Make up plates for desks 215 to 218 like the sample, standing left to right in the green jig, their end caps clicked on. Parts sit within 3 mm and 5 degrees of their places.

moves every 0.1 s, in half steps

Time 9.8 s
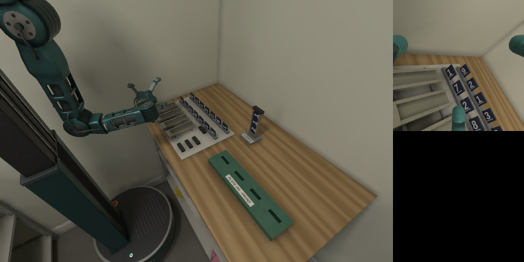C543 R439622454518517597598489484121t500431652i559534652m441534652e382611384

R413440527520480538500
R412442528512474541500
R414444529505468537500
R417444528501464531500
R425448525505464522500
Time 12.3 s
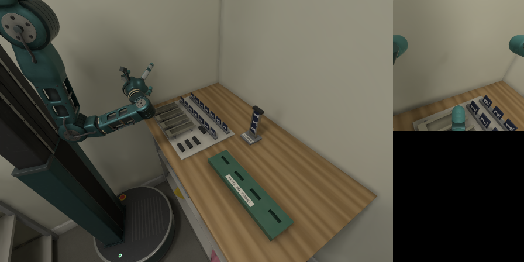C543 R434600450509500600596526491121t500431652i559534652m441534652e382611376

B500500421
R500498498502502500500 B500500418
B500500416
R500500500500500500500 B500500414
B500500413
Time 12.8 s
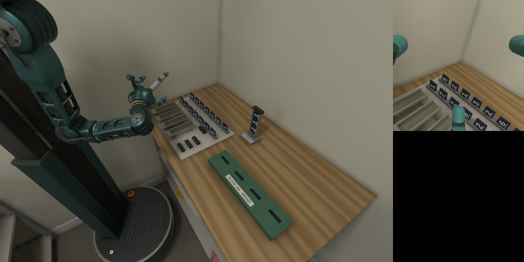C543 R454600428539500592589526462121t500431652i559534652m441534652e381611374

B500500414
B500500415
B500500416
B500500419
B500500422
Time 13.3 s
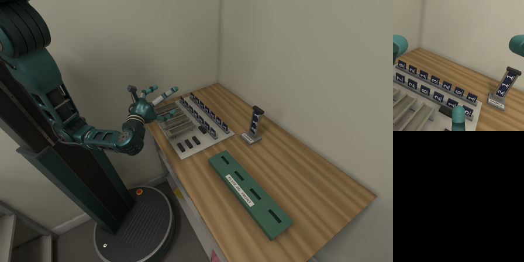C543 R467600402565500576573526437121t500431652i559534652m441534652e381611372

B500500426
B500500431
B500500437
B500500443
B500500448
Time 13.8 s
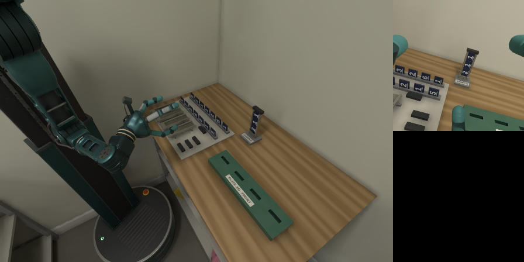C543 R471600380581500558556526422121t500431652i559534652m441534652e380611371

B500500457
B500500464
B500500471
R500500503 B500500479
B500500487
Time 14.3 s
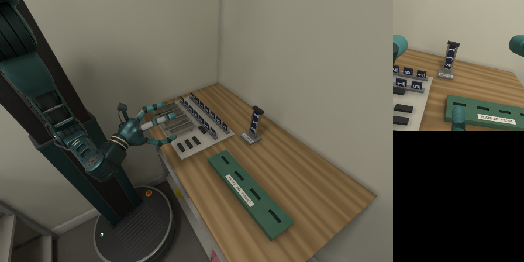C543 R470600369587500549547526416121t500431652i559534652m441534652e380611370

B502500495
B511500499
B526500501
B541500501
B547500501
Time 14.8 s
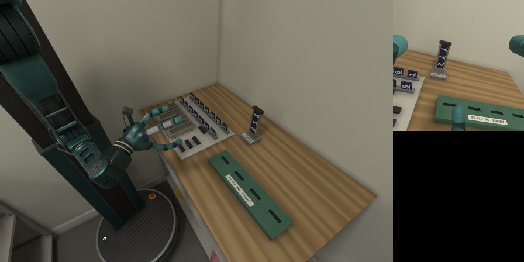C543 R478599362588500548547525415121t500431652i559534652m441534652e387610364

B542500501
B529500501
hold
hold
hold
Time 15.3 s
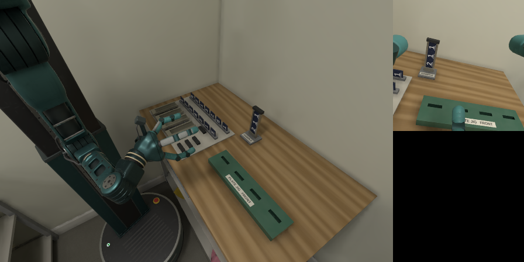C543 R486600355587500549547526416121t500431652i559534652m441534652e396611355

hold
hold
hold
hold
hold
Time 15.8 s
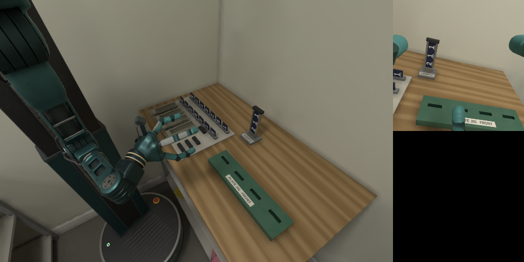C543 R487600354587500549547526416121t500431652i559534652m441534652e396611355

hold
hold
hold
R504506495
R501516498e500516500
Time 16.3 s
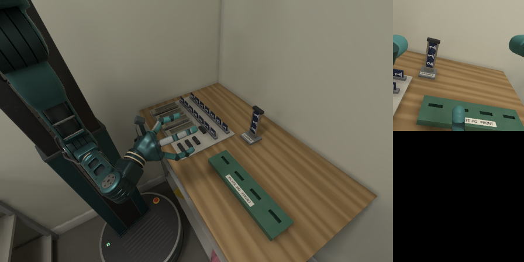C543 R487601354587500549547526416121t500431652i559534652m441534652e396610356

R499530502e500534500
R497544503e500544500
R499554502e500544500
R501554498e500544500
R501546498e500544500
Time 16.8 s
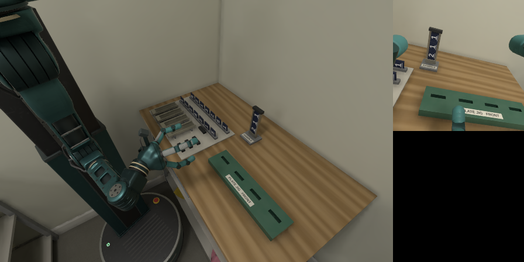C543 R487612354587500549547526416121t500431652i559534652m441534652e396621356

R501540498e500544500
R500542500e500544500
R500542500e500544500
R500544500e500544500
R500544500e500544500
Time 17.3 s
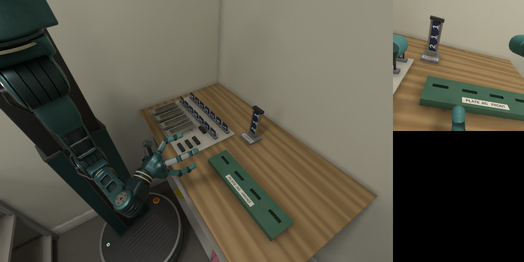C543 R487624354587500549547526416121t500431652i559534652m441534652e396632356

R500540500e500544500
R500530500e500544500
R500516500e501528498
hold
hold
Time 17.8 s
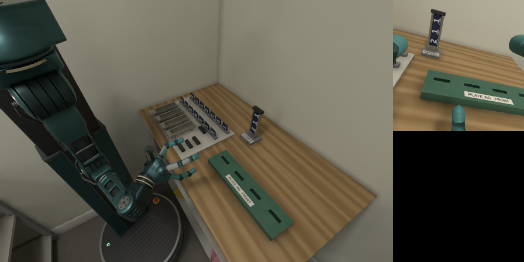C543 R487630354587500549547526416121t500431652i559534652m441534652e396641355

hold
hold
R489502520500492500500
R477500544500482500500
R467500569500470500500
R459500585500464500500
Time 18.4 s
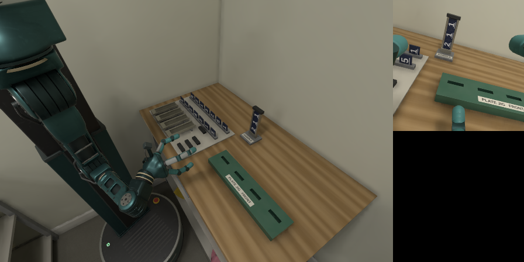C543 R482630363581500559557526422121t500431652i559534652m441534652e394640356

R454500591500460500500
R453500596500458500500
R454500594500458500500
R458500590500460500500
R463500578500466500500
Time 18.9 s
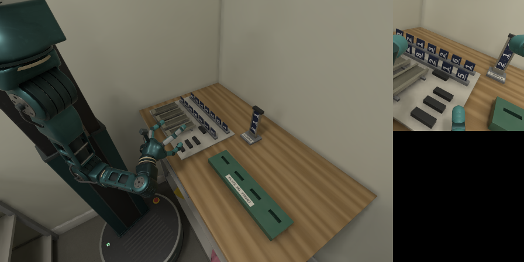C543 R470630388555500583581526447121t500431652i559534652m441534652e390640352

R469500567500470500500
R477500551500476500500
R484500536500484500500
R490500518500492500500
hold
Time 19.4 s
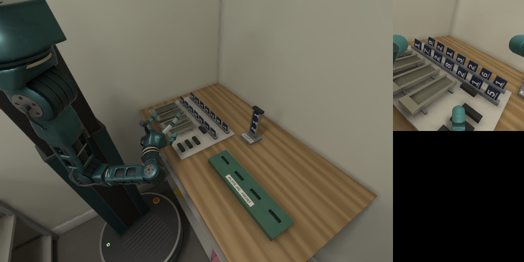C543 R464630401539500592589526462121t500431652i559534652m441534652e391640348

hold
hold
R504504511489502507500t500505500i497498500m503498500
R508506522477504515500t500511500i492495500m508495500
R512508530465508523500t500513500i489493500m511493500
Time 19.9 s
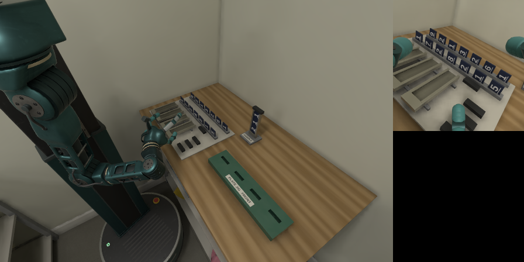C543 R465631404540513591586528458108t500439652i554531652m446531652e392640347

R515512538456510529500i489493500m511493500
R516514544452510531500i490494500m510494500
R517514545451510532500t500503500i495497500m505497500
R519514544449512534500t500504500i497498500m503498500
R520514545451512535500t500497500i496498500m504498500
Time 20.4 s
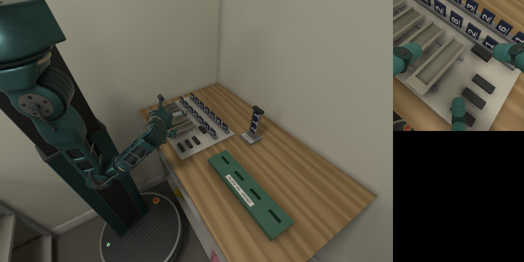C543 R469636414538561570573527437086t500447652i544525652m456525652e405642346

R519514546452512533500t500509500i484490498m517490498
R518514548451512532500t500501500i499499500m501499500
R518516548449512534500t500512499i491495499m509495499
R521518548449512534500t500499500i508505501m492505501
R519522546452510533500t500499501
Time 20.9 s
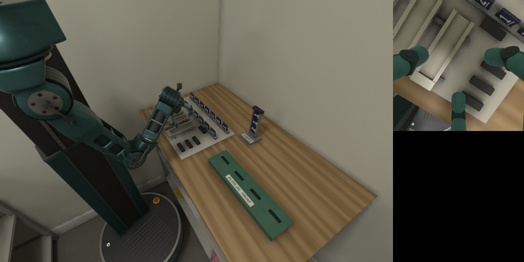C543 R474642426520593531558514420072t500453652i538522652m463522652e431636363

R517526545454510532500t500496501
R515534538459510528500t500499500
R513540531467508522500
R509540520479504514500
R504534511489502507500
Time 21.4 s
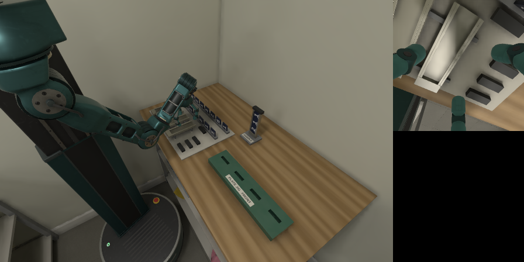C543 R477651433500600500551500414082t500451652i543525652m458524652e443626379

R500522503
hold
hold
hold
R500518500
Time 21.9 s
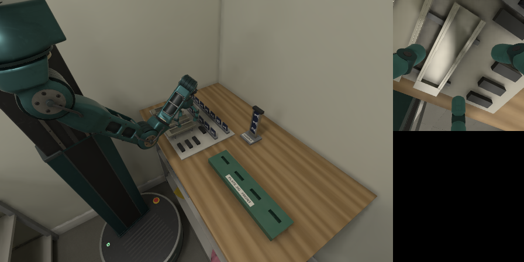C543 R477653434500600500551500414082t500451652i543525652m458524652e442626379

R500534500
R500544500
R499544502
R499540502
R500536500
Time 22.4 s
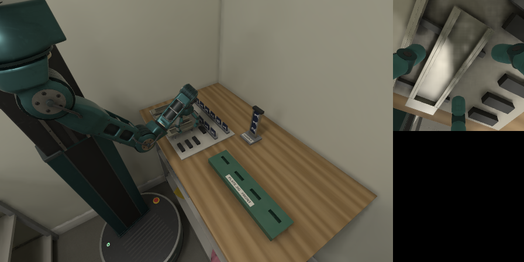C543 R477664434500600500551500414082t500451652i543525652m458524652e440628377

R500528500
R500520500
R500510500
hold
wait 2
Rt500506500i495497500m505497500
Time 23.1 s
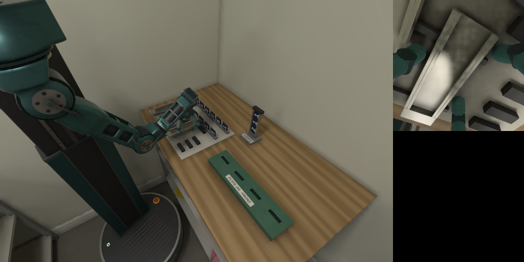C543 R477668434500600500551500414082t500451652i543525652m458524652e439629376

Rt500511500i490494500m510494500
Rt500512500i490494500m510494500
Rt500504499i495497499m505497499
Rt500507498i491495498m508495498
Rt500513496i485491495m514492495
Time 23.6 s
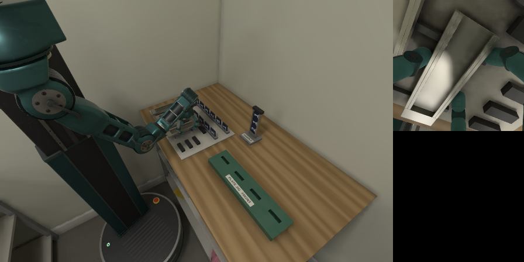C543 R477668434500600500551500414065t500458652i535520652m466520652e439629376

Rt500514497m514492496
R500500500t500518496i487492496m514492496
Rt500517496i490493497m512492496
Ri490493497m511492496
Ri491493497m511492497
R500488497i491493497m511491497
R501468496501500498500i491492497m510491497
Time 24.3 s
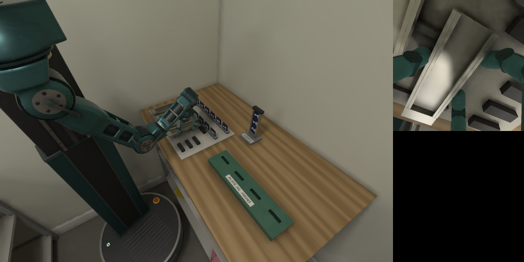C543 R477667434500600500551500414059t500457652i530517651m469518652e439629376

R511444486505500491500i491492497m510491496
R526430472510498482500i492492497m510490496
R535434457513498477500i492491498m509490496
R542452449516498471500i492491497m509490496
R547466445517498470500i493491497m509489496
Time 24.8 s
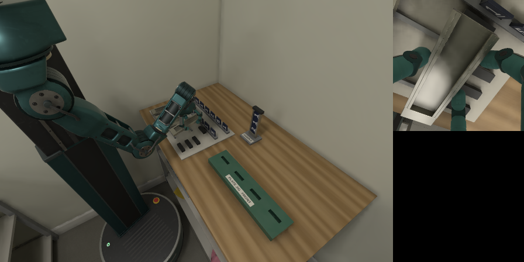C543 R485652424520597511552499415058t500457652i530517651m470517651e439631371

R548474444515498469500i493490497m508489496
R548478444516498467500i493490498m508489497
R547480445518498468500i494490498m508488497
R547478445518498468500i494490498m507488497
R547478445516498467500i494490497m507488496
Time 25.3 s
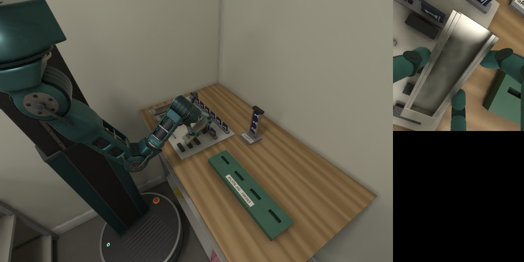C543 R499645410546584527554498416058t500457652i530517651m470517652e434636360

R547480445516498467500i494490497m507488496
R547480445515498469500i495490498m507488497
R547478445518498468500i495490498m506488497
R548480444518498468500i495490498m506488497
R548482444516498467500i496489498m506487497
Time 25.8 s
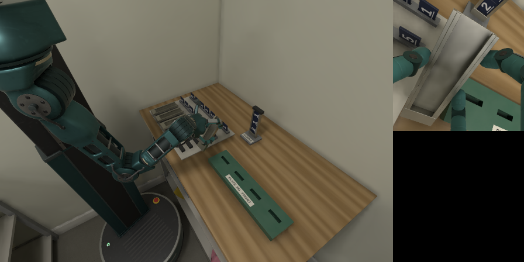C543 R512639396567562540554495416058t500457652i530517652m470517651e429638350

R550482445516498467500i496489498m506487497
R549484447518498468500i496489498m506488497
R547490448517498470500i496489498m505488497
R542498454516498471500i496489498m505488497
R537502461513500474500i496489497m506488497
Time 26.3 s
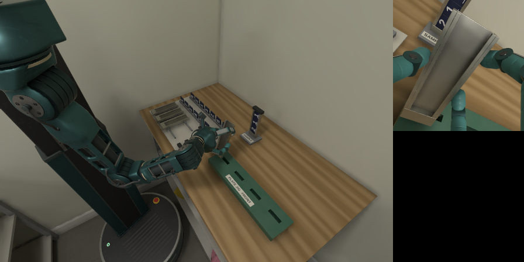C543 R525636383580535550555493417058t500457652i530517652m470518651e427639345

R529504467509500479500i496489497m506488497
R522504476507500485500i496489498m506488497
R513502484505500491500i496489498m506488497
Ri496489498m506488497
R501500498i496489498m506488497
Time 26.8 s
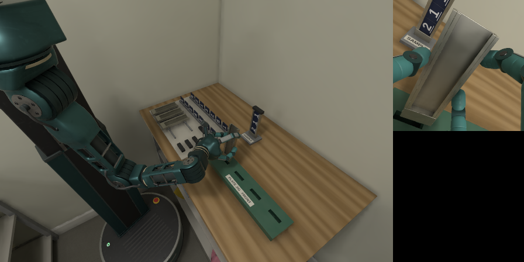C543 R529637378582525551554492416058t500457652i530517651m470517651e428639343

Ri496489498m506488497
Ri496489498m506488497
R499504502i496489498m506488497
R496510502500500503500i496489498m506488497
R496516502i496489498m506488497
R497514500i496489498m506488497
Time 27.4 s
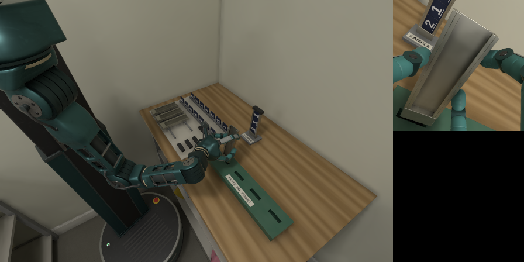C543 R529639379582526551554493416058t500457652i530517651m470517651e427639343

R500510500i496489498m506488497
R500508500i496489498m506488497
R503506503i496489498m506488497
R506504505i496489498m506488497
R505502507501500498500i496489498m506488497
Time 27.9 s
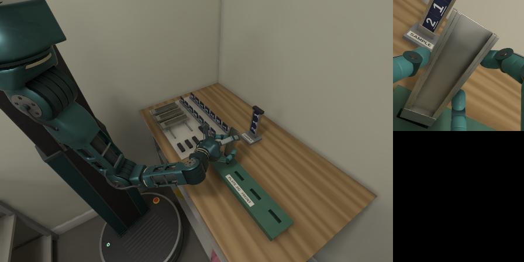C543 R529641379582526551554493416059t500457652i530517651m470517651e427639343

R496504505504500495500i496489498m506488497
R487506497510500490500i496488497m506488497
R482510488517502485500i496488497m505488497
R481514479521502484500i496488497m505488497
R482518478521502484500i497489498m505488498
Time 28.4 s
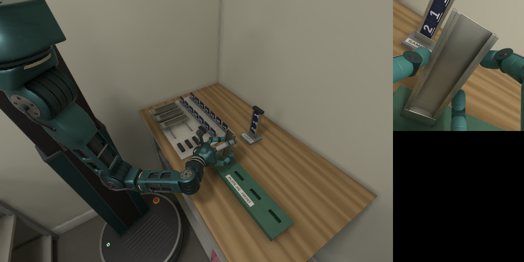C543 R526643376584510553553497415058t500457652i530517651m470517651e422640344

R485516480517500485500i497489498m506488498
R491512485513500490500i497489498m506488498
R495508491i497489498m506488497
R498504496504502498500i497489498m506488497
Ri497489498m506488497
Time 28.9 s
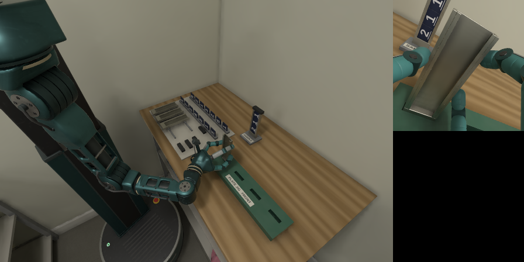C543 R524645374585500552552501415058t500457652i530517651m470517652e420640343

R500500500500500500500i497489498m506488497
Ri497489498m506488497
Rt500518496i497489498m506488497
R500500500t500509498i498495499m503494499
R500502500t500500499i499500500m500500501
Rt500499500i501500500m499500500
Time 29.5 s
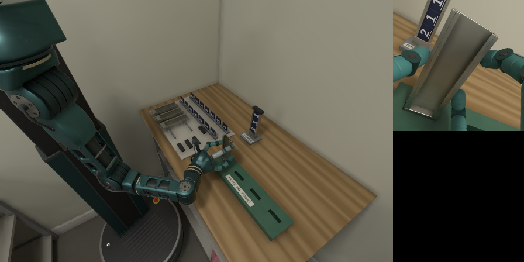C543 R524645374585501553553501415060t500455652i530517651m469518652e420640343

Rt500499500i502501500m499501500
R497500500t500499500i502501500m498501499
Rt500499500i503502500m497502500
R496500499t500492500i510506501m488507500
R491500498t500491500i512507501m485509500
R484500495t500494500m490506501
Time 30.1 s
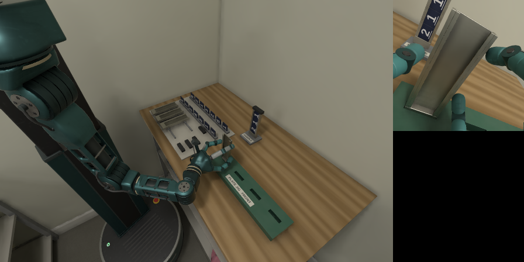C543 R523646374585501553553501415080t500448653i539523652m459524652e419641343

R476500491t500501500m496502500
R472500487
R470500486
R471500484
R476500485
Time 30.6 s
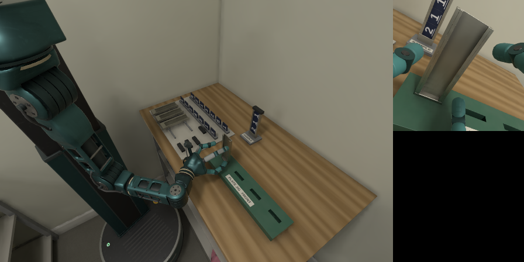C543 R516646371585501553553501415086t500448653i544525652m455526652e413641344

R485500490
R493500497
hold
hold
R488498511497492510500t500502500i499499500m502499500
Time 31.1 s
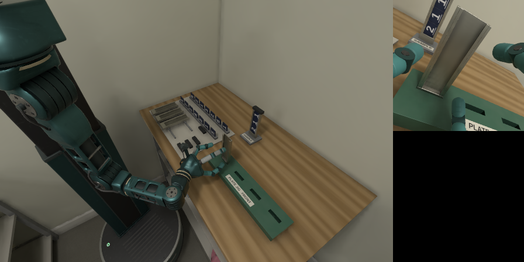C543 R514646369585501553553501415086t500448653i544525652m455526652e411641345

R474498525494484521500t500504500i495497500m505497500
R460496542490478531500t500502500i499499500m502499500
R453494555487474538500
R451494563482472545500
R453494570478472546500
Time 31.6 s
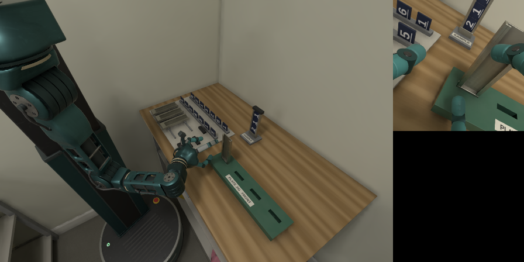C543 R505645379572525565565509424081t500451653i542524652m458524652e412641345

R457494578475476547500
R460494584471480546500
R459494588466482545500
R456494593463486545500
R456496596463492542500
